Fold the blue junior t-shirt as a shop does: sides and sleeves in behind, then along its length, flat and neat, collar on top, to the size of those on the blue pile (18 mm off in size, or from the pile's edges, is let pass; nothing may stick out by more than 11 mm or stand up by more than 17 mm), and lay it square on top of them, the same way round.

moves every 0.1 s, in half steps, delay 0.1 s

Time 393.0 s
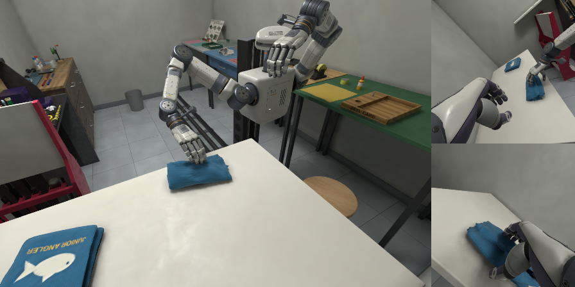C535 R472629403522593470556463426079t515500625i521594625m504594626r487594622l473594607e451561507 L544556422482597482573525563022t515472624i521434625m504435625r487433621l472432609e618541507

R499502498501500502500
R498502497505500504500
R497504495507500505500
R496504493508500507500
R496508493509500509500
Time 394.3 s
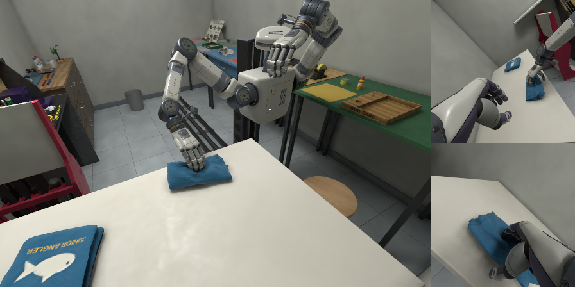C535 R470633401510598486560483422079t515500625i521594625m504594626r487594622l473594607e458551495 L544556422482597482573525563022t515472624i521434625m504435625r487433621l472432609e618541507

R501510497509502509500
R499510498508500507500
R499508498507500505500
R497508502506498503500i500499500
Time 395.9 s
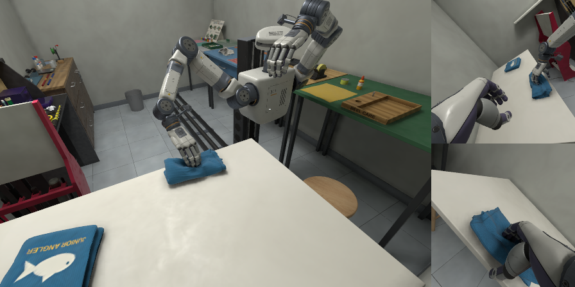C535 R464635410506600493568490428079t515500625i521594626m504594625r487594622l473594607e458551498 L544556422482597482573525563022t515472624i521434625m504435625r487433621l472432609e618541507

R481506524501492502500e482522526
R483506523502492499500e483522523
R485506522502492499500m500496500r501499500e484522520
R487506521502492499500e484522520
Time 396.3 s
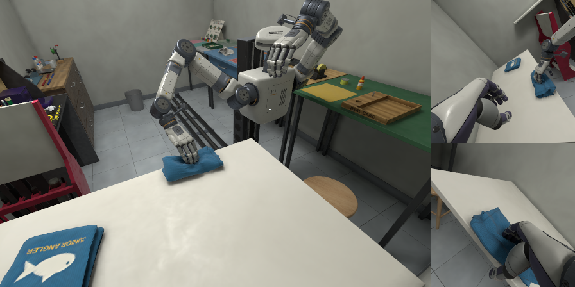C535 R461635414507599492572490431079t515500625i521593626m504594625r487594622l473594607e455555503 L544556422482597482573525563022t515472624i521434625m504435625r487433621l472432609e618541507

R487506518i501498500m501496500e486522519
R489506517503494501500e487520518
R490506515e490518515
R494506510501496502500
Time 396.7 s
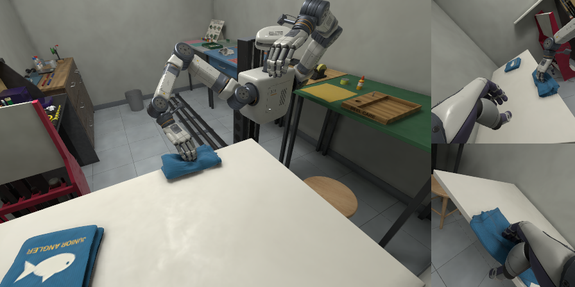C535 R459635417508599492574489434078t515500625i521593626m504593625r488594622l473594607e452559507 L544556422482597482573525563022t515472624i521434625m504435625r487433621l472432609e618541507

R496506505i500499500r499500500
hold
hold
Rm499496501
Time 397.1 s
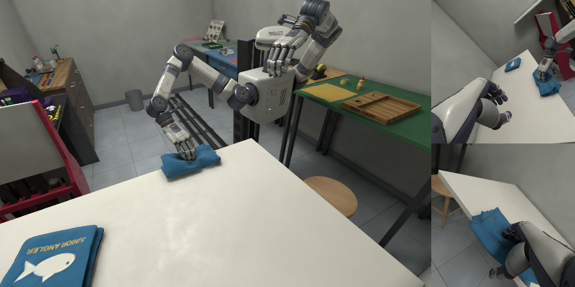C535 R458635418508599492575489435078t515500625i521593625m504593626r487594622l473594607e451561509 L544556422482597482573525563022t515472624i521434625m504435625r487433621l472432609e618541507

Ri500499500
Rm499496500
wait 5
Rm500497500
hold
hold
hold
hold
Rm501497500
hold
Rr500500499
R497506504502500499500i500499500m500497501e496508505
R495506507e489518513
R492506511e483532523
R492506514499500498500r500500501e481540527
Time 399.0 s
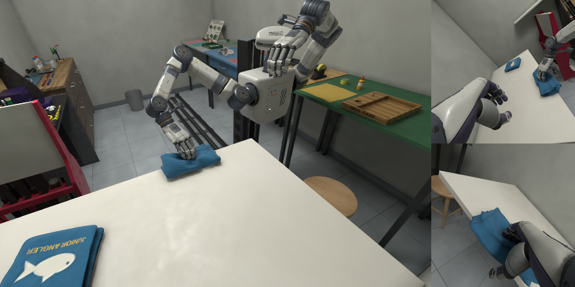C535 R458635419508599492575488435079t515500625i521593625m504594625r487594621l473594607e451562510 L544556422482597482573525563022t515472624i521434625m504435625r487433621l472432609e618541507

R493506513e480546530
R493506513499500498500m500496500r500499501e482546529
R493506513e483544523
R494506510499500498500i500499501e486540519
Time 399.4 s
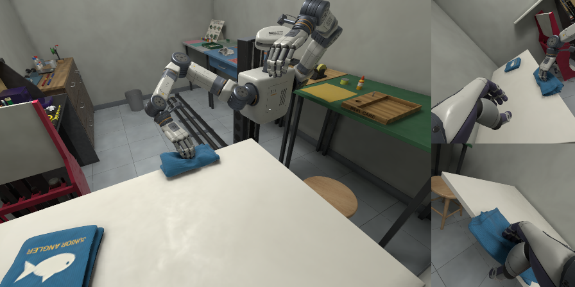C535 R457635421510599490575486435079t515500625i521593625m504594625r487594622l473594607e447570515 L544556422482597482573525563022t515472624i521434625m504435625r487433621l472432609e618541507

R495506507497500495500m500496500e486540519
R496506505494500490500e486546519
R496504505490498487500e485556522
R495504503488498486500e485562518
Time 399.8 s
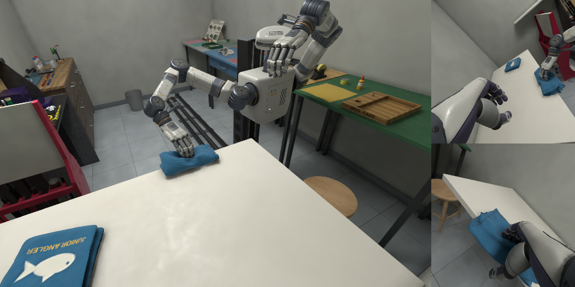C535 R456635422514598487574481436078t515500625i521593626m504592625r487594622l473594607e444578519 L544556422482597482573525563022t515472624i521434625m504435625r487433621l472432609e618541507

R495504503488498486500
R496504500487496484500m500499500
R496502500486494483500
R495502498485492481500i501500499
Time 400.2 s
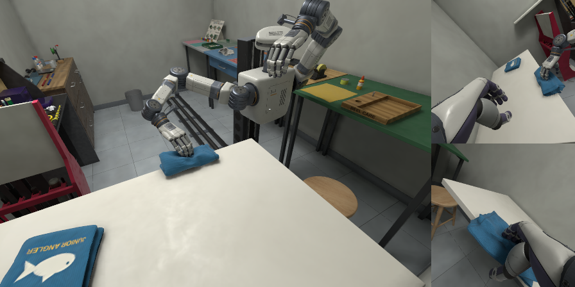C535 R456636422524595479573468439077t515500625i521593626m504591625r488594622l473594607e442589522 L544556422482597482573525563022t515472624i521434625m504435625r487433621l472432609e618541507

R495502498484492479500m500501500
R495502498486490478500
R496502497486490478500i500501500e490564494
R495502496486490478500m500501500 Le502500499
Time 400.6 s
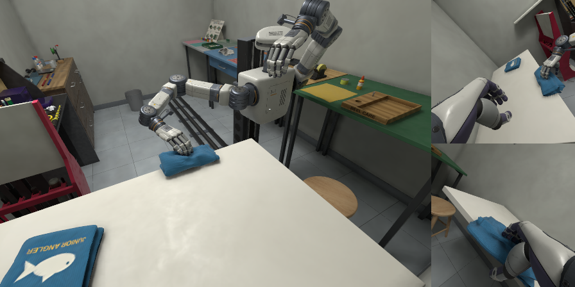C535 R455636422538588472571453447078t515500625i522593625m504592625r488594622l473594607e440599523 L544556422482597482573525563022t515472624i521434625m504435625r487433621l472432609e618541507

R495506496483490477500m500501500
R496510497485490477500
R498510497485490477500m500501500
R498512497486490478500
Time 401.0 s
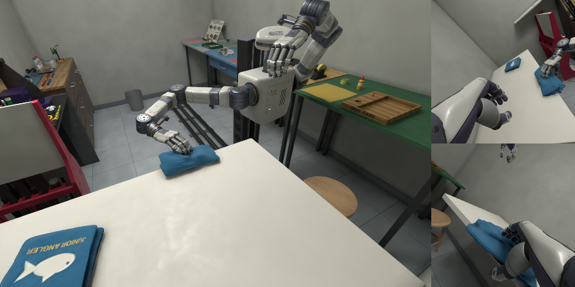C535 R455636421552578466566438458078t515500625i522594625m504593625r488593622l473594607e439611521 L544556422482597482573525563022t515472624i521434625m504435625r487433621l472432609e618541507

R499512494486490478500
R499512494486490476500
R500512496489490476500
R500512496489492476500
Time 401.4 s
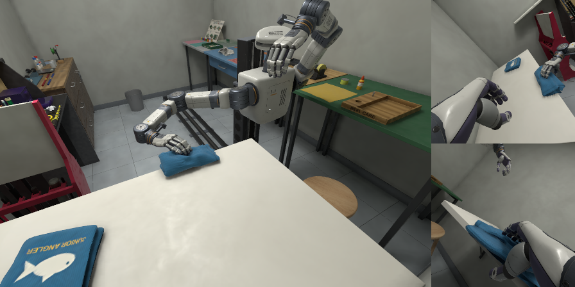C535 R456638420566566463557425468079t515500625i522594625m504593625r488593622l473594607e438620517 L544556422482597482573525563022t515472624i521434625m504435625r487433621l472432609e618541507

R500510496488492479500
R502508495489492481500
R503508496490492483500
R503508496492492482500
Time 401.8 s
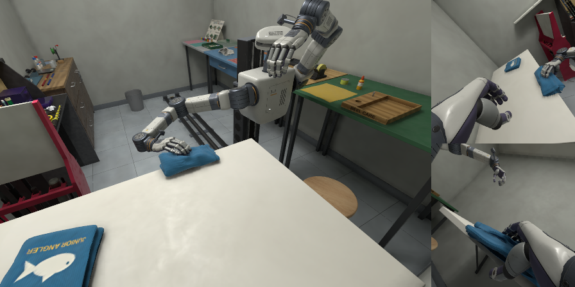C535 R456639419576553462548415477079t515500625i522594625m504593625r488593622l473594607e438627513 L544556422482597482573525563022t515472624i521434625m504435625r487433621l472432609e618541507

R501508497493494483500
R501506497494494485500
R501504497
hold
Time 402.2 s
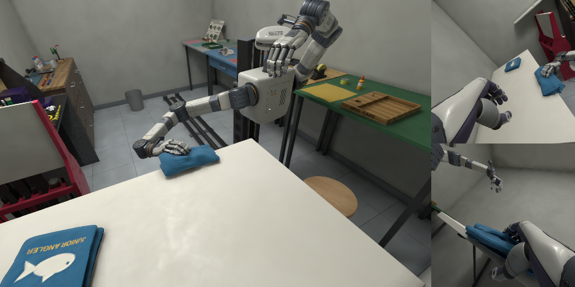C535 R457640418582543463540410483079t515500625i522594625m504593625r488593622l473594607e439632509 L544556422482597482573525563022t515472624i521434625m504435625r487433621l472432609e618541507

R500500500
hold
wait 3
R501498497t500501500i499499500r500497500l500498501
R501496497t500506501i499495501m500498500r500494500l500496502
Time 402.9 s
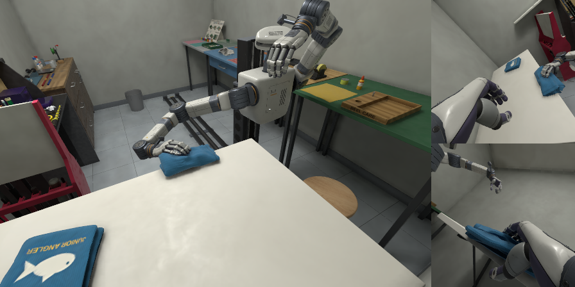C535 R457640418583543464539410483079t515500625i522594625m504593625r488593622l473594607e439633509 L544556422482597482573525563022t515472624i521434625m504435625r487433621l472432609e618541507

R503494496t500504500i500494500m500495500r500496500l500497501
R503494496i500495500r500496500l500496501
R504492495t500501499i500497500m500495500r500497500
R505492497t500502500i500495500m500495500r500495500l500496500
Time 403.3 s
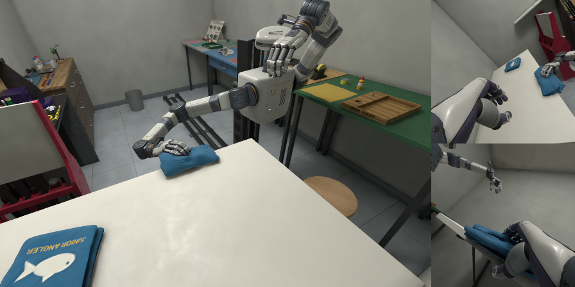C535 R457639418583543464539410483070t515504625i521588625m504589625r488589622l473590609e439632508 L544556422482597482573525563022t515472624i521434625m504435625r487433621l472432609e618541507

R505494497t500503500m500495500
R505494497t500504500i500496500m500495500r500495500l500495500
R503494496i500496500m500495500
R503492496t500509500i500495500m500495500r500495500l500495500
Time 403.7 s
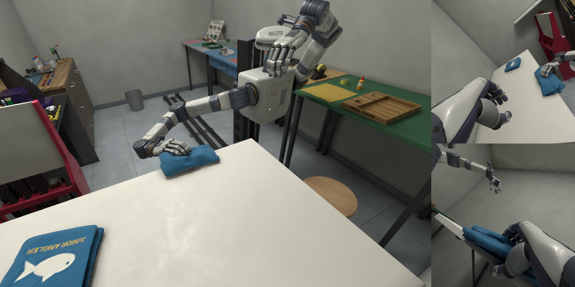C535 R458638417583543464539410483062t515507625i521583626m504584625r488583622l473585609e439632508 L544556422482597482573525563022t515472624i521434625m504435625r487433621l472432609e618541507

Rt500504500i500495500m500495500
R502494499t500504500i500495500m500495500r500495500l500495500
Rt500504500i500496500m500496500
R500496500i500495500m500495500r500495500l500495500
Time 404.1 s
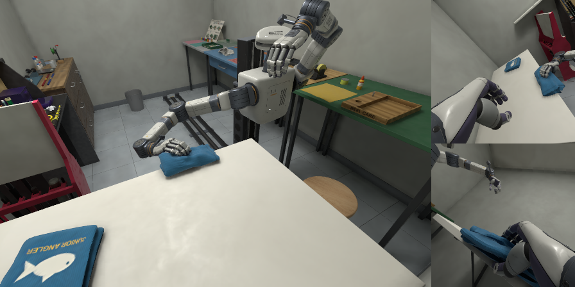C535 R458637417583543464539410483050t515513625i521578626m504578625r488578622l473580609e439631508 L544556422482597482573525563022t515472624i521434625m504435625r487433621l472432609e618541507

R498498501t500504500
R498496501t500505500i500495500m500495500r500495500l500496500
Rt500505500
R498496501t500505500
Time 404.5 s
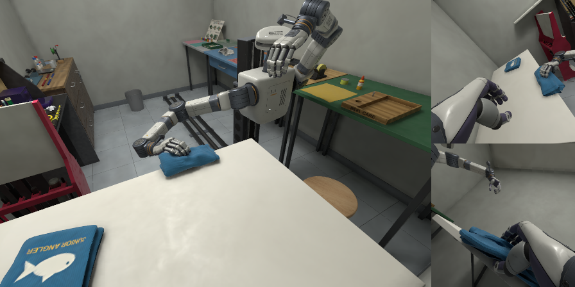C535 R458636417583543464539410483041t515517625i521573626m504573625r488573622l473575609e439631508 L544556422482597482573525563022t515472624i521434625m504435625r487433621l472432609e618541507

Rt500502500i500498500r500496500l500496500
Rt501514497i500491498m500495499r500493500l500493500
Rt502526492i500485496m500492497r500493500l500493500
Rt503531490i499483495m500490497r500494500l500495500
